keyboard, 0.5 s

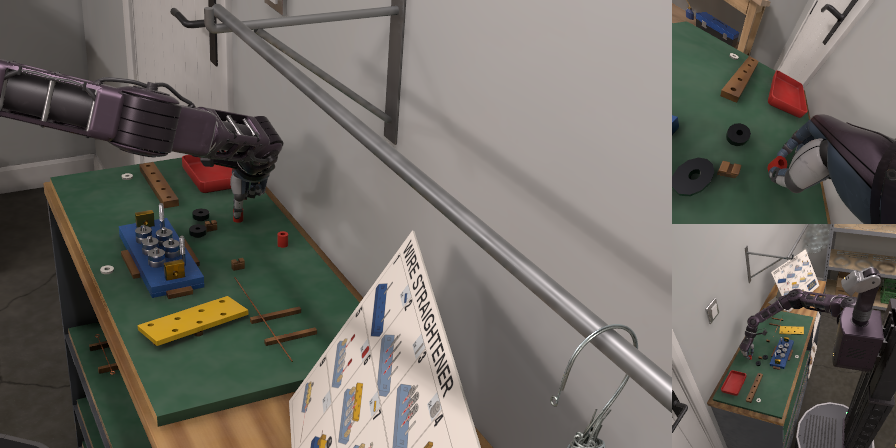R -150 800 1528, -14 99 -1, -8 0 100, 6, tips 13 26 104, 13 52 105, 5 37 60, -9 34 53, -18 33 48. Base. Camera 841, 1 47 88, 100 -3 0

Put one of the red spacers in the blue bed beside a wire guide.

> a36 r58 s25 q3 x6 thumb 1 1 0 middle 0 0 -4 ring 0 0 -3 little 0 0 -3
